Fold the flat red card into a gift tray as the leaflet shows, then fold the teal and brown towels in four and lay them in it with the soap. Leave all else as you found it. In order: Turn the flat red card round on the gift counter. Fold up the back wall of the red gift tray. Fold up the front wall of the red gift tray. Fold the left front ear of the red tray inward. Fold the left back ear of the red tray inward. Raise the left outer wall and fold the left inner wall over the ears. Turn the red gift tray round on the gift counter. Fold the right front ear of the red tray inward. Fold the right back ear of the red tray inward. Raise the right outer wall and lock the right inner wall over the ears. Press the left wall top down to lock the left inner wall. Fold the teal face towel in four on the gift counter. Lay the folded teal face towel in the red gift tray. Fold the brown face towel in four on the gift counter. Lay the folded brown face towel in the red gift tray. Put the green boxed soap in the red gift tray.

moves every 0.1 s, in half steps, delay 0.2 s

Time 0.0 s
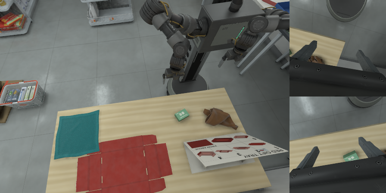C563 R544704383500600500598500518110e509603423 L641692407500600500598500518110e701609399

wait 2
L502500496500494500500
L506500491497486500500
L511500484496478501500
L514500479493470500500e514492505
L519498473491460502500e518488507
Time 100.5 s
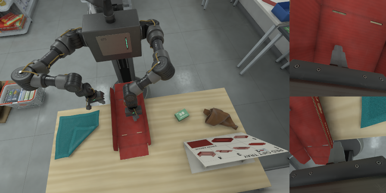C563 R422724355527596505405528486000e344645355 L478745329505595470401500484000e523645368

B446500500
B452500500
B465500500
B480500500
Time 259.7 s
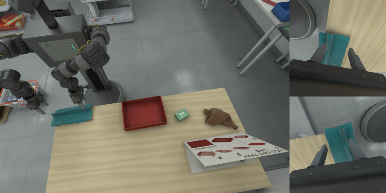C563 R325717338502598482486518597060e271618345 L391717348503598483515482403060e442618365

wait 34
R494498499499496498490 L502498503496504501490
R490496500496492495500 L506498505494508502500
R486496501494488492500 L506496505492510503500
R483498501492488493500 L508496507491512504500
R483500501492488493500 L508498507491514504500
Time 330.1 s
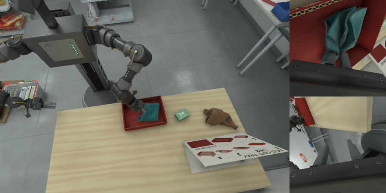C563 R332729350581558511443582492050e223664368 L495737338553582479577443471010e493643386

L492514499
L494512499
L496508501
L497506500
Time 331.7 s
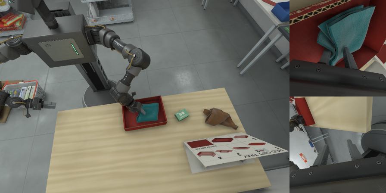C563 R332729350581558511443582492050e222665368 L492742338552583479577444470032e491646383

L484498495
L481496495501500502500
L481490495502498503500
L482480493504500509500e498480501
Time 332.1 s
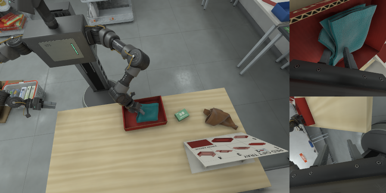C563 R332728350581558511443582492050e222665368 L490742338552583479577444470032e489646382

L484472495505500514500e507470512
L488462497505502516500
L491456502505504514500
L492448503504504512500
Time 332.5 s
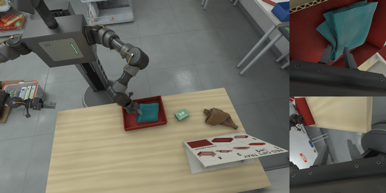C563 R332729350581558511443582492050e223665368 L485737336546587482581451468032e490641383

L492446503504506512500
L491446504504508509500
L489448506503510508500e505456524
L489448508502512506500e501448524
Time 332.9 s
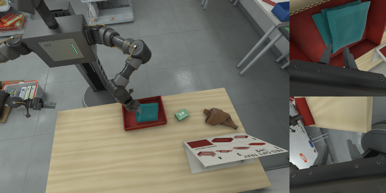C563 R332728350581558511443582492050e223664368 L484728337538591483584459464032e493636388

L487450510504514505500e501454524
L486452511504516505500
L486458511502518503500
L487464513501516502500
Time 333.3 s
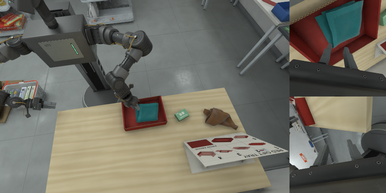C563 R332729350581558511443582492050e223665368 L482717338532593482582463456032e493627393

L488468511501516502500
L489472508501514502500
L490476507500512500500
L492480506500510500500e498480511
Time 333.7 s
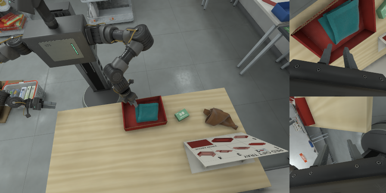C563 R332728350581558511443582492050e223665368 L479708341528594480576465445032e495622398

L492486506502508499500e497478510
L495490504500506500500e493478508
L497496502500504500500
hold
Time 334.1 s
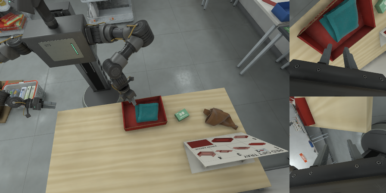C563 R332728350581558511443582492050e223664368 L477704342526594478571465439032e495619401

L501500502
hold
hold
R504494495503506500493 L490500497500504500508
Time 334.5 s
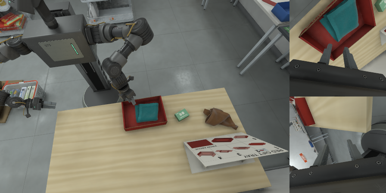C563 R332729350581558511443582492050e223664368 L476703343526594477570465438032e495617401

R509490488504512502500 L484502495498506501500
R512488486505514504500 L480502493497508502500
R512486483508516504500 L477502493497510502500
R514484482508520504497 L473502491497512502500
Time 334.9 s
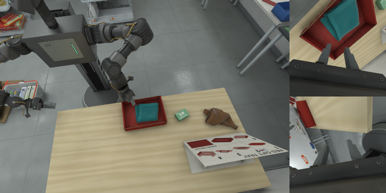C563 R333727349581558509442581495049e223664367 L475703342525594476569465436040e495617401

R515484481508522507500e510486487 L470502490497514502500
R516484478508524507500e517484482 L467502490498514504500
R516482475509524506500e515486483 L467504490498514504500
R518482474509526506500e518486481 L466504488495516504500
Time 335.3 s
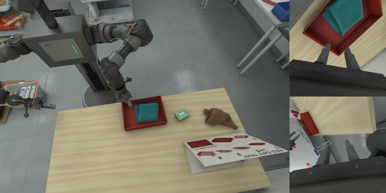C563 R336724345579561501439579508040e224662365 L469704340521594472564465431040e494618400

R518484474509526506500e521484479 L464504489495516504500
R518482474510528507500 L460504488495516504500
R518482474510530507500 L460504488495516504500
R518484471510530507500 L457504487495518504500e493500490
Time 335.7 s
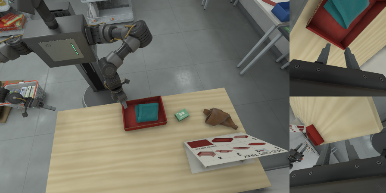C563 R340721340576564491439575525040e228659361 L462705338515593468557465426040e493618398

R519484473510530507500 L457504487496518505500e493500490
R518482471510530507500 L457504487496518505500e494502489
R520482470512532509500 L457504487495518504500
R520484470512532509500 L457504487495518504500
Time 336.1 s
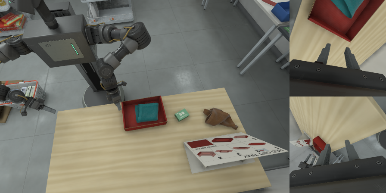C563 R343717334569569480443569544040e235654355 L453706335508593463548464420040e491618395

R519486473512532509500 L457504487495518504500
R518486474512530506500 L459504489496518505500
R518486474510530507500 L459502489496518505500
R516488475510528507500 L460502488495518504500
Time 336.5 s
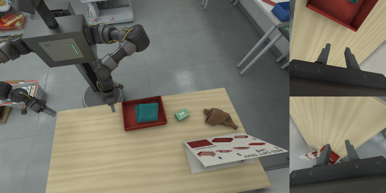C563 R347714327559575471452562562040e246646348 L444707333501592460538462415040e490620392

R515490476510528507500e555458483 L462504489495516504500
R516490478510526507500 L463504491495516504500
R514490479509524506500 L466502491495514504500
R513492480509524506500 L468502491496514505500e494504492
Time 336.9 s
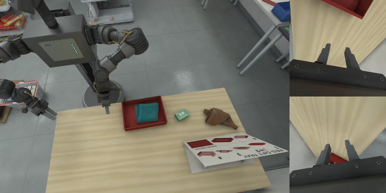C563 R351711322549580466464554576040e257638344 L435708330493590458528461412040e488622389

R511492482508524507500 L468502491498512504500
R509494483508520507500 L474502492497512502500
R511496484506518505500 L475502494497512502500
R510496487505516504500 L478502494497510502500
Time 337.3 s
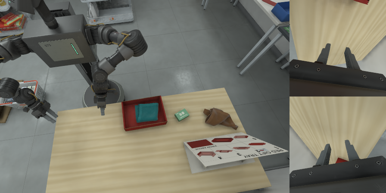C563 R354709317539585464477547585040e268632341 L428708328486589456520459411040e487623387

R507496490505514504500 L479502496497508502500
R502498493 L488500497
hold
hold
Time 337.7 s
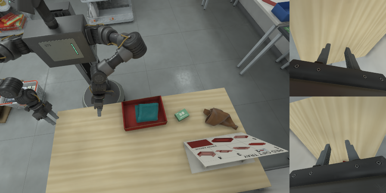C563 R356709314532587463486543589040e275629340 L423709327481588456514458410040e486624386

hold
B500500501
B500500506
B500500513
B500500520
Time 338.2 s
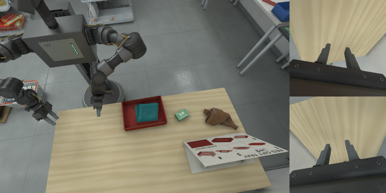C563 R356709314531588464486542590040e276629340 L423708327481587455514457411040e486625386

R504498502 L502500503 B500500527
B500500534
B500500540
B500500546
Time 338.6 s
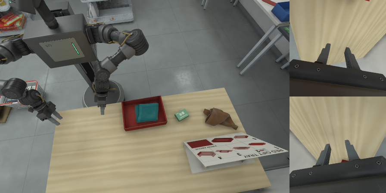C563 R366708315534588466480542589040e286629334 L431708332484587454520457412040e491625397

B500500552
R503500500 L501500502 B500500557
B500500561
B500500565
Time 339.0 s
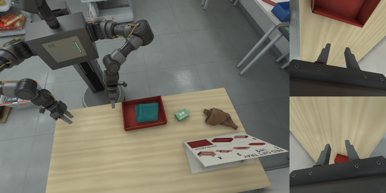C563 R383708317538588470470542585040e300629327 L446708342490587453531457415040e497625412

B500500570
B500500574
L501500502 B500500577
B500500579
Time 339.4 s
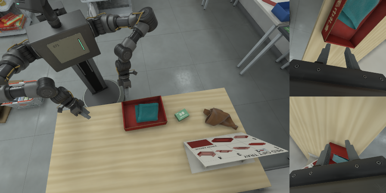C563 R410709325543588478453542578040e326629318 L467709362499587452547457422040e503625440

B500500580
B500500584
B500500584
B500500585
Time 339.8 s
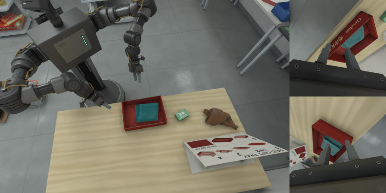C563 R444709344547588491434542562040e369629316 L488709396512587453566457438040e501625485

B500500584
B500500583
B500500582
B500500580
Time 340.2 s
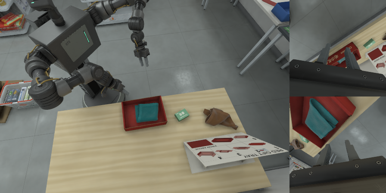C563 R469709370548588503420542544040e405629324 L499709431524587458580457457040e489625521

B500500578
B500500576
B500500572
B500500567
